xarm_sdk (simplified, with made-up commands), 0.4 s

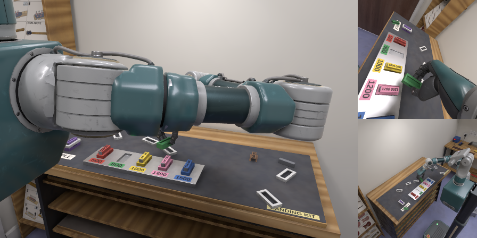R 484 -116 89, 0 0 -100, 36 93 0, 22, tips 15 27 124, 23 64 125, 7 64 126, -10 42 57, -22 41 52. Base. Camera -244 -396 456, 89 29 -36, 32 -95 1
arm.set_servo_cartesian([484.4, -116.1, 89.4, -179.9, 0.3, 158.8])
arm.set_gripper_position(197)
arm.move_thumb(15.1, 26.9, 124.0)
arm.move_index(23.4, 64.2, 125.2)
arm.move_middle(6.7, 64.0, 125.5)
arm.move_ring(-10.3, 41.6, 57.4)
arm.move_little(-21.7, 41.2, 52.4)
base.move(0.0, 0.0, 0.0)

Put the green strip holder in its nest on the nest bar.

arm.set_servo_cartesian([445.6, -29.4, 86.7, -179.9, 0.5, 173.5])
arm.set_gripper_position(66)
arm.move_thumb(16.1, 35.1, 122.5)
arm.move_index(22.9, 60.3, 124.2)
arm.move_middle(6.5, 60.2, 124.3)
arm.move_ring(-10.4, 41.8, 57.3)
arm.move_little(-21.1, 40.4, 52.9)
base.move(0.0, 0.1, 0.0)
